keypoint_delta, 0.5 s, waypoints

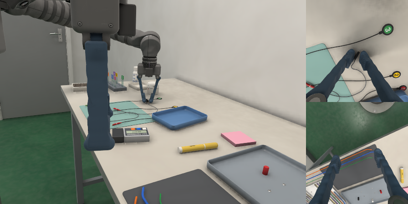R -67 124 285, 0 100 0, -19 0 98, 85. L -9 302 972, -1 100 3, 100 1 0, 13. Camera 320, 2 31 95, 100 -5 0

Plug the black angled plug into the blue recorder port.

R500500500 L500500501501500494501500494
